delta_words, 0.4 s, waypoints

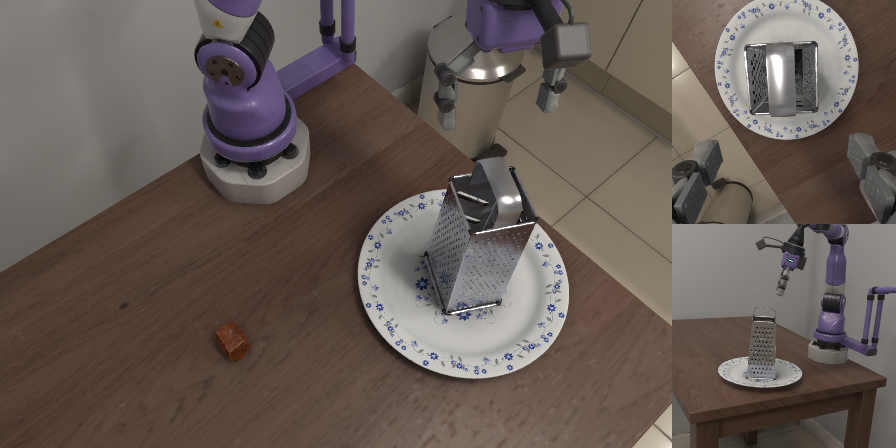R 140 392 352, 6 97 -24, -98 0 -21, 82. Camera 1400, -1 85 52, 100 1 0

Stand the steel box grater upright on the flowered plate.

R left 3 up 1 away 8 tipaway 0
